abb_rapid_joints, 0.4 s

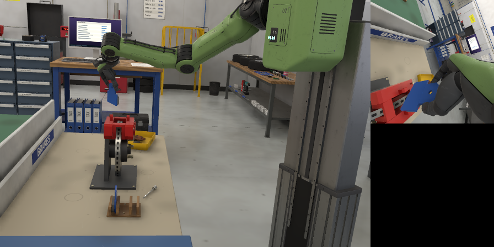R joints 22 52 74 -100 47, 402 -649 417, -41 -15 -90, 22 -97 6, 28, tips 15 17 124, 14 75 125, 6 45 63, -10 43 56. Torso joints 935. Base. Camera 844 834 679, -45 -85 -25, -89 45 6
MoveAbsJ [22.0,51.8,74.3,-100.1,46.8], vmax, fine, tool0;
g_MoveTo 27.5;
Set_thumb [14.5,17.2,124.3];
Set_index [14.5,74.7,125.4];
Set_middle [6.4,44.7,62.9];
Set_ring [-9.9,42.7,55.9];
Set_torso [934.6];
Set_base [0.0,0.0,0.0];

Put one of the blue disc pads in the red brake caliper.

MoveAbsJ [22.3,51.6,74.5,-100.5,46.6], vmax, fine, tool0;
g_MoveTo 12.3;
Set_thumb [14.4,33.1,121.4];
Set_index [16.6,58.6,122.0];
Set_middle [6.4,44.8,62.9];
Set_base [-0.3,0.0,-2.5];
